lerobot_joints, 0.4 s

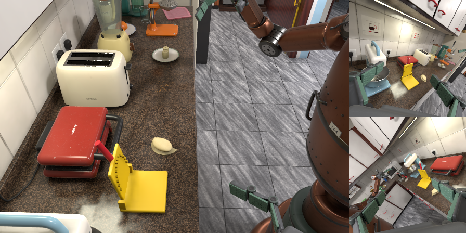R joints 29 49 25 104 -72 89 -7, 496 -274 417, 40 87 -29, 77 -49 -41, 138. L joints 8 59 23 104 -72 60 -40, 556 366 351, 71 -66 -24, -68 -73 -1, 138. Torso joints 462. Camera 594 617 798, 3 -74 -68, -100 -3 0
{"right_j1.pos": 29.3, "right_j2.pos": 48.6, "right_j3.pos": 24.6, "right_j4.pos": 103.8, "right_j5.pos": -72.4, "right_j6.pos": 88.9, "right_j7.pos": -6.8, "right_grip.pos": 100, "left_j1.pos": 7.5, "left_j2.pos": 58.6, "left_j3.pos": 22.8, "left_j4.pos": 104.0, "left_j5.pos": -72.0, "left_j6.pos": 59.9, "left_j7.pos": -39.6, "left_grip.pos": 100, "t1.pos": 462.4}

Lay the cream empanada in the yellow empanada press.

{"right_j1.pos": 29.8, "right_j2.pos": 50.1, "right_j3.pos": 13.8, "right_j4.pos": 106.2, "right_j5.pos": -85.1, "right_j6.pos": 88.5, "right_j7.pos": -14.9, "right_grip.pos": 75, "left_j1.pos": 7.5, "left_j2.pos": 58.6, "left_j3.pos": 22.8, "left_j4.pos": 103.9, "left_j5.pos": -72.0, "left_j6.pos": 59.9, "left_j7.pos": -39.6, "left_grip.pos": 100, "t1.pos": 462.4}
